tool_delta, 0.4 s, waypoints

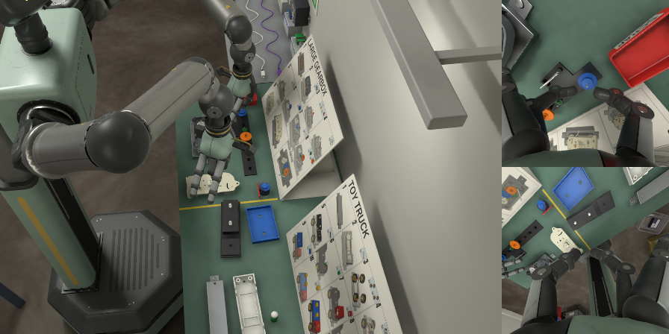R -79 1012 759, -1 100 -3, -40 -3 -91, 14, tips 0 -16 145, 23 102 130, 0 15 146, -23 102 129. L -35 1207 1153, -3 100 -4, 62 5 78, 22, tips 0 20 129, 23 -103 129, 0 -19 131, -23 -100 132. Base. Camera 1251, 0 80 60, 100 0 0

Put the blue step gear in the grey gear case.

R500500500500500500501t500501500i500500500m500500500r500500500 L500501518500500500501t500501500i500499499m500500500r500496496 B500500500
